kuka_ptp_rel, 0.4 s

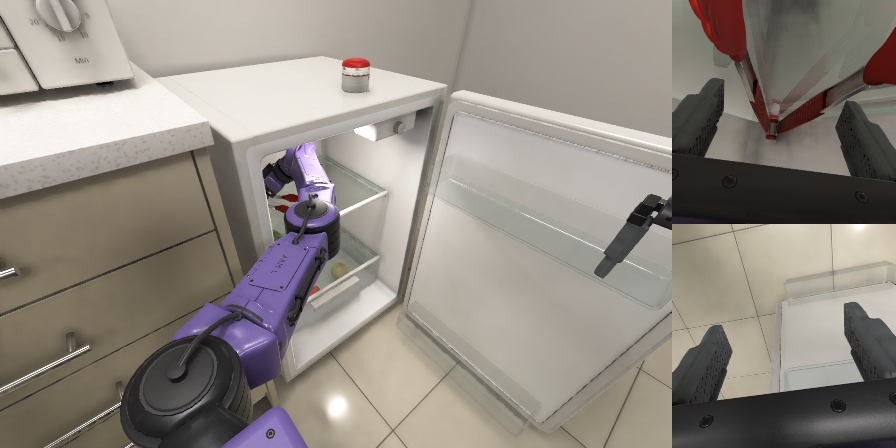R joints 136 4 69 62 94 124 -170, 491 10 273, 0 0 -100, 0 100 0, 94. L joints 88 26 -87 40 72 -82 95, 387 806 23, -44 54 -72, -78 -63 0, 94. Torso joints 298. Camera 104 68 515, 49 62 -62, 79 -62 0

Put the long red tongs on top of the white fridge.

L: PTP_REL {A1 0.04, A2 0.15, A3 0.03, A4 -0.29, A5 -0.04, A6 -0.15, A7 0.13}
L: GRIP(77.7)
